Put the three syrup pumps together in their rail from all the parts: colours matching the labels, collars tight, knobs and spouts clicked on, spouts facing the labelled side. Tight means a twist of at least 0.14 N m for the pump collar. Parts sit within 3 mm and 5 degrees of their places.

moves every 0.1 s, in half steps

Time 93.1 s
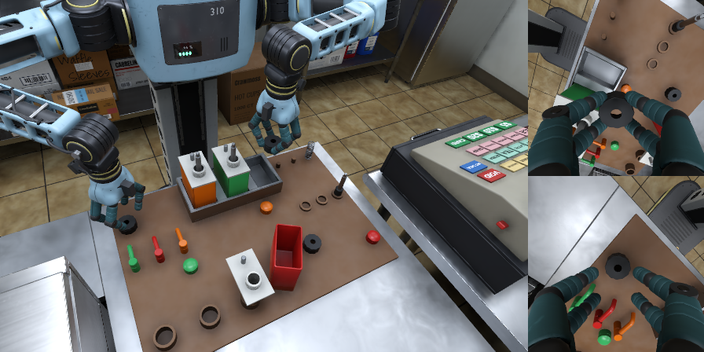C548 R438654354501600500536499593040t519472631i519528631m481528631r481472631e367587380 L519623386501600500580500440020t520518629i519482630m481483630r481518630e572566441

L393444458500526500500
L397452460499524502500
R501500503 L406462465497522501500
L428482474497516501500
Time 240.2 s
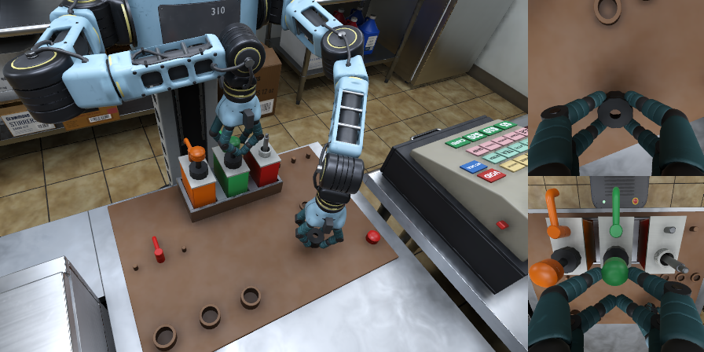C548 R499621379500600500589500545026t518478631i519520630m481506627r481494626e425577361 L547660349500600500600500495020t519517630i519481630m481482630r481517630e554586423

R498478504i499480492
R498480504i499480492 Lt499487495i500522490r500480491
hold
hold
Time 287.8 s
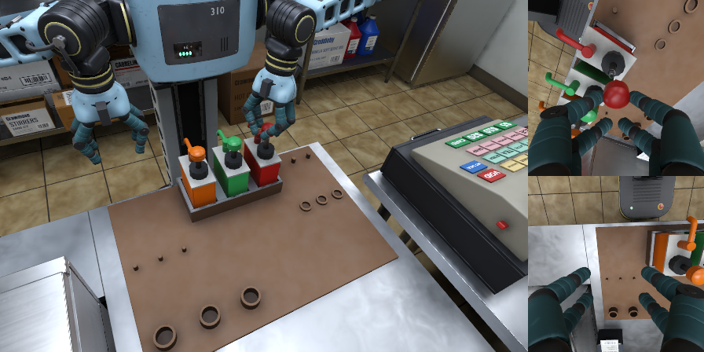C548 R443609361500600500590500543059t518462631i519538631m481537631r481462631e372578376 L513614386488598483584501446027t519522631i519479631m481488629r481510629e572553450

hold
R501500503 L501506512498500499500
L501512521
L501514525499500497500
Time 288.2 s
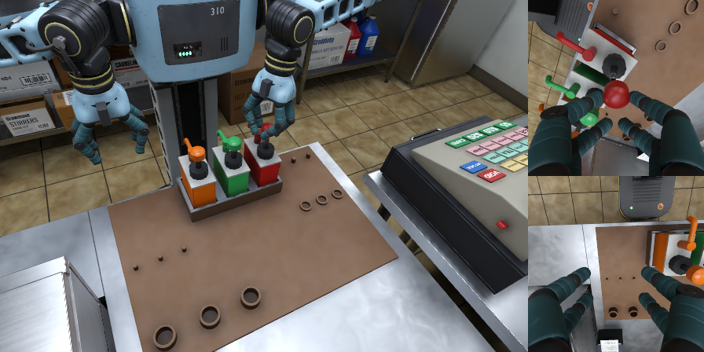C548 R443609361500600500590500543059t518462631i519538631m481537631r481462631e372578375 L513615387489598483584500446027t519522631i519479631m481488629r481510629e573553451

L501512521
L500510513
L501510507
L500510504
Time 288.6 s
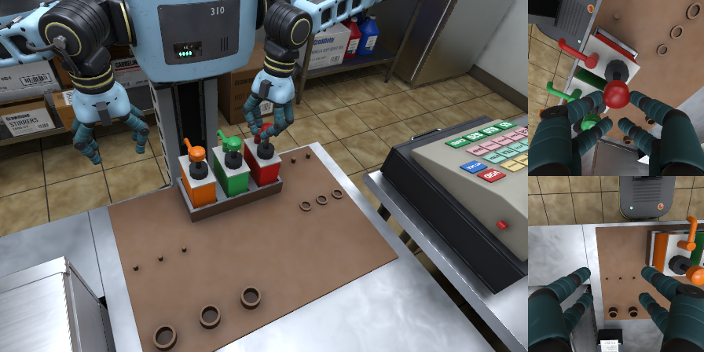C548 R443609361500600500590500543059t518462631i519538631m481537631r481462631e372578375 L513617389489598483584500446027t519522631i519479631m481488629r481510629e573554452

L501508503
L501508503
L501510503
L500510504
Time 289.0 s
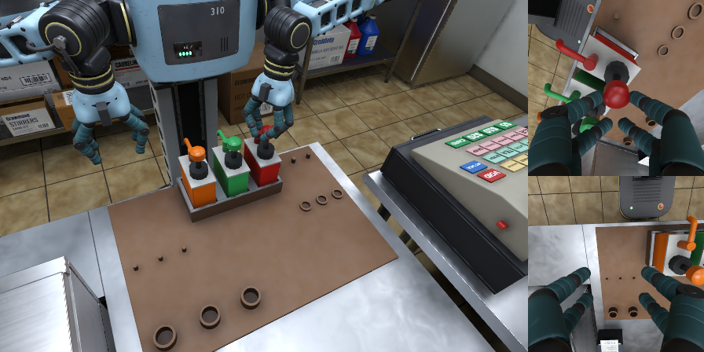C548 R443609361500600500590500543059t518462631i519538631m481537631r481462631e372578375 L513619389489598483584500446027t519522631i519479631m481488629r481510629e574554452

L498512504
L499510502
L501510503
L501508503
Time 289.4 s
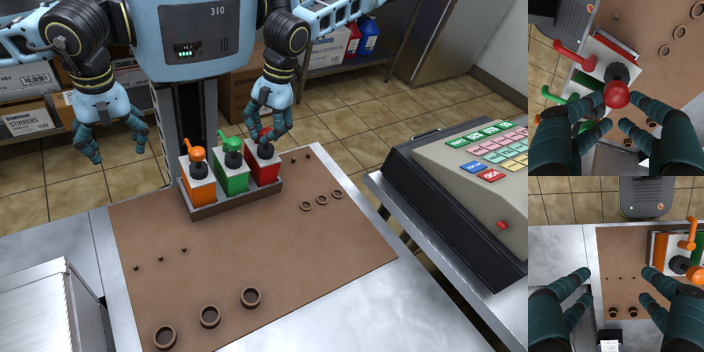C548 R443609361500600500590500543059t518462631i519538631m481537631r481462631e372578375 L513620389489598483584500446027t519522631i519479631m481488629r481510629e574555451

L501508503
L501508503
hold
L501498503t500493498i500512496m500501499r500498499
L501492503t500492498i500513496m500502499
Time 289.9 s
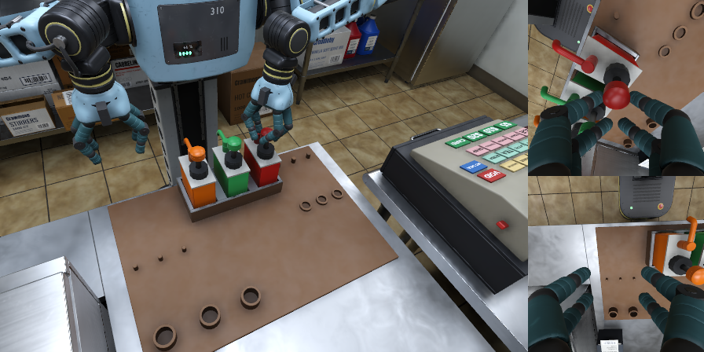C548 R443609361500600500590500543059t518462631i519538631m481537631r481462631e372578375 L513621389490598483584500446027t519522631i519479631m481488628r481510629e574555451

L501486503m500503499r500497499
L499480502t500491498i500514496r500497499
L498478504i500514495r500498499
L498480504t500492498i500513496r500500499
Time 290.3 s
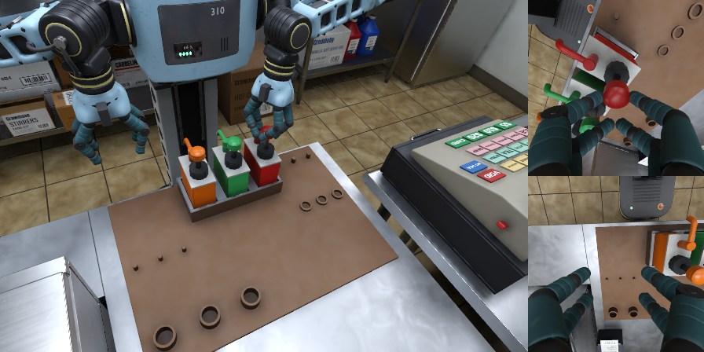C548 R443609361500600500590500543059t518462631i519538631m481537631r481462631e372578375 L513618389489598483584500446027t519522631i519479631m481491627r481507627e574554452

L501486503t500493498i500512496m500498501r500502501
Lt500494498i500510497m500496501r500504501
Lt500495499r500504502
Li500509497m500497501
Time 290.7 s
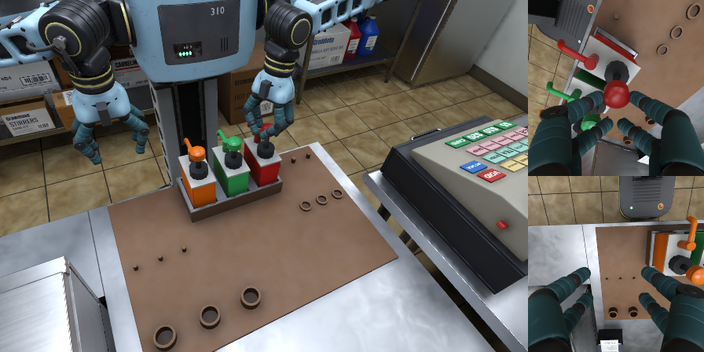C548 R443609361500600500590500543059t518462631i519538631m481537631r481462631e372578375 L513617389489598483584500446027t519522631i519479631m481488628r481510628e574554452

Lt500493498i500512496m500501500r500499500
Lt500491498i500513496m500503500r500497499
L500500504t500492498m500503499
L500504504r500499499
L502508505t500494498i500511497m500499500r500502500
L503512504t500495498i500509497m500496501r500504501
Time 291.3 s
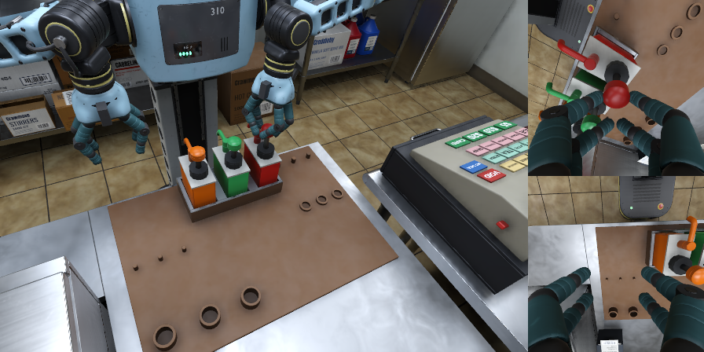C548 R443609361500600500590500543059t518462631i519538631m481537631r481462631e372578375 L513618390489598483584500446027t519522631i519479631m481490628r481509628e574554452

L501514503t500495499i500508498
L501514503t500494499i500510497m500499501r500501501
L501512503t500497500i500505499m500501500r500499500
L500508504t500500499i500499500
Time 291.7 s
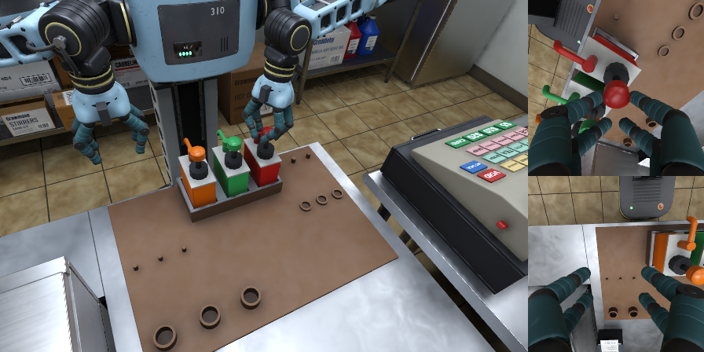C548 R443609361500600500590500543059t518462631i519538631m481537631r481462631e372578375 L513620390489598483584500446028t519522632i519479631m481488629r481511629e574555451

Lt500502500i500498500m500499500r500501500
Lt500504500i500496500m500496500r500504500
L501500503t500507500i500494500m500489501r500512501
R501498503 Lt500505500i500496500m500488502r500513502
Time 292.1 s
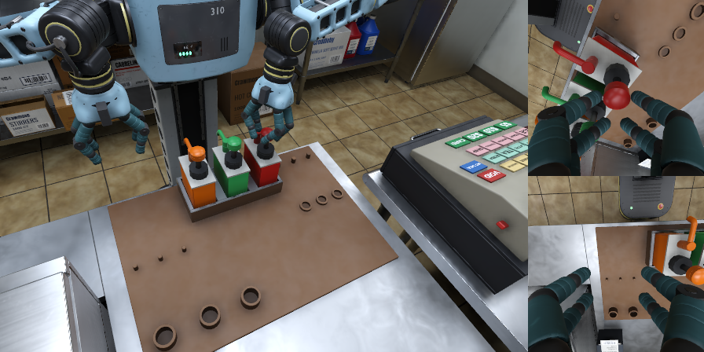C548 R443609361500600500590500543059t518462631i519538631m481537631r481462631e372578375 L513621390489598483584500446036t519527631i519475631m481484629r481515629e574555451

L503488504t500501500m500490502r500511502
L509468509m500494501r500507501
L527450521503500499500t500502500i500496500m500493501r500508501
L554442539507500495500m500494500e518486552
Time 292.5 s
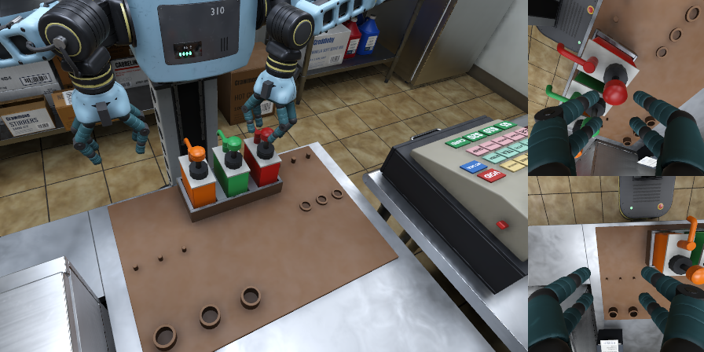C548 R443609361500600500590500543059t518462631i519538631m481537631r481462631e373578375 L515616391490598483584500446041t519528631i519472631m481474631r481527631e575554454

L578446558513500493500t500506500i500494500m500492500r500508500e526492567
L598460571516500490500i500495500
L608474579519500490500t500507500i500493500m500493500r500507500
L611484580520500488500
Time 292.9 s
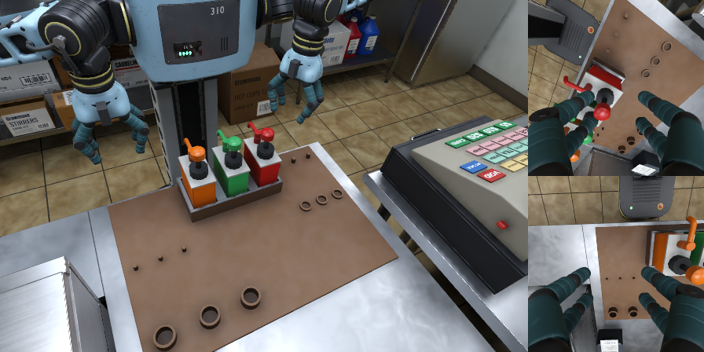C548 R443609361500600500590500543059t518462631i519538631m481537631r481462631e372578375 L530609402494599490584500446053t519535631i519466631m481466631r481534631e581555467

L597494573519500490500m500496500
L577502560515500492500
L551506540510500494500
hold
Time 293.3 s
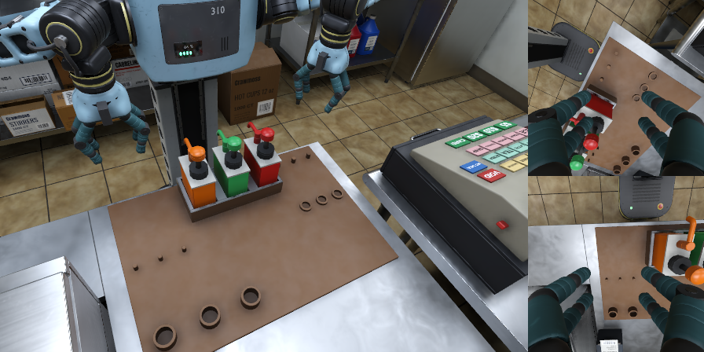C548 R444609361500600500590500543059t518462631i519538631m481537631r481462631e372578375 L545608412498600499584501446060t519538631i519462631m481462631r481537631e585560479

hold
hold
hold
hold
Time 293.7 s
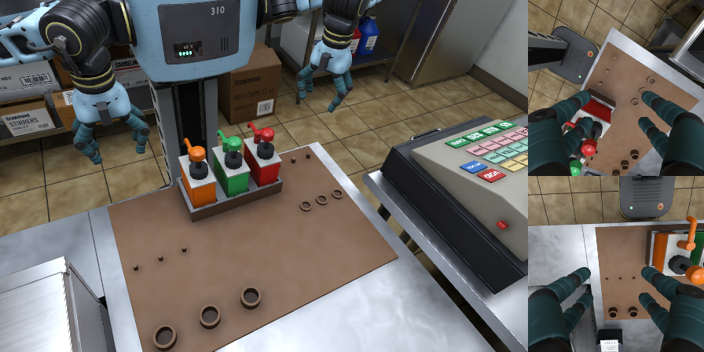C548 R443609361500600500590500543059t518462631i519538631m481537631r481462631e373578375 L546609413499600500584501446060t519538631i519462631m481462631r481537631e585560479

hold
hold
hold
hold
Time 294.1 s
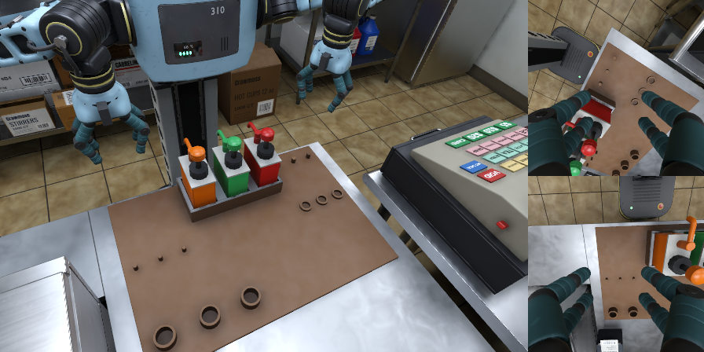C548 R443609361500600500590500543059t518462631i519538631m481537631r481462631e373578375 L546609413499600500584501446060t519538631i519462631m481462631r481537631e585560479

hold
hold
hold
hold
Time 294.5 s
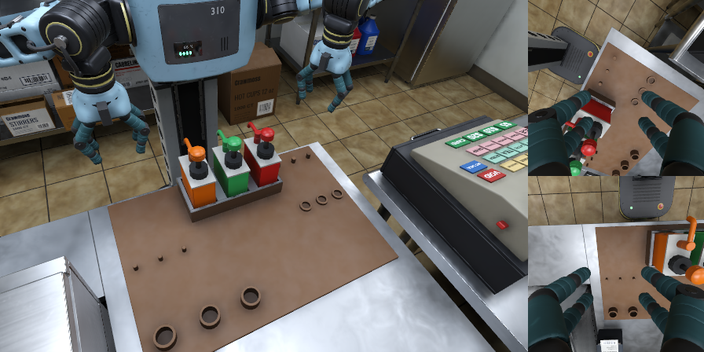C548 R443609361500600500590500543059t518462631i519538631m481537631r481462631e373578375 L546609413499600500584501446060t519538631i519462631m481462631r481537631e585560479

done
